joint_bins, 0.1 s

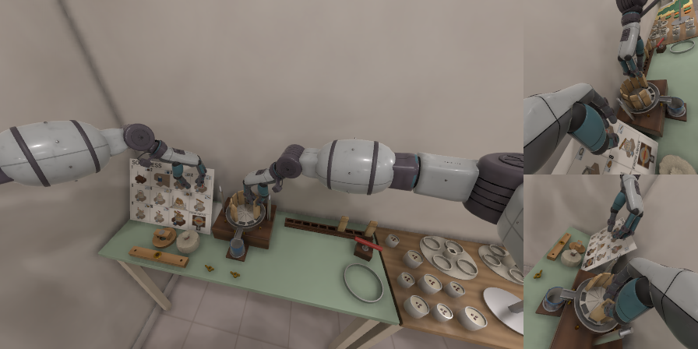R joints 97 31 -99 99 79 -40 5, 671 88 204, 1 3 -100, 40 91 4, 2, tips 21 46 153, 34 69 154, 9 69 154. L joints 101 69 -97 101 103 -46 -27, 682 338 263, 1 0 -100, -62 78 0, 20, tips 22 -38 153, 33 -78 154, 9 -78 155. Torso joints 537. Base. Head 6 38. Camera 155 9 747, 78 8 -62, 11 -99 0

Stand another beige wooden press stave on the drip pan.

128 128 128 128 128 128 127 0 128 128 128 128 128 128 128 128 128 128 128 128 128 128 128 128 43 128 128 128 128 128 128 128 128 128 128 128 128 128 128 128
